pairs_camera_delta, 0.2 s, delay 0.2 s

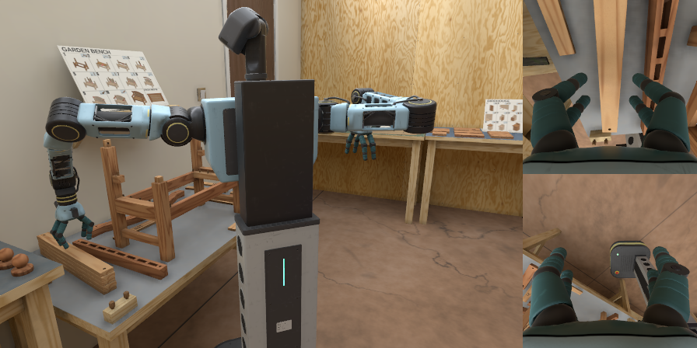R 393 -82 1319, 3 96 27, 29 25 -92, 112, tips 19 -66 131, 19 66 131, -19 66 131, -19 -66 131. L -647 226 1146, 3 96 27, 59 -23 77, 59, tips 19 38 131, 19 -38 131, -19 -38 131, -19 38 131. Base. Camera 648, -3 -96 -27

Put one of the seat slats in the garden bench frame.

R: position x=+0 y=+0 z=+0 thumb thumb_x=+0 thumb_y=+0 thumb_z=+0 index index_x=+0 index_y=+0 index_z=+0 middle middle_x=+0 middle_y=+0 middle_z=+0 ring ring_x=+0 ring_y=+0 ring_z=+0 | L: position x=+1 y=+32 z=+10 rotation rx=+0.0 ry=-0.5 rz=-0.1 grip=+1 thumb thumb_x=+0 thumb_y=+0 thumb_z=+0 index index_x=+0 index_y=+0 index_z=+0 middle middle_x=+0 middle_y=+0 middle_z=+0 ring ring_x=+0 ring_y=+0 ring_z=+0 | base forward=+0 left=+0 turn_left=+0.0
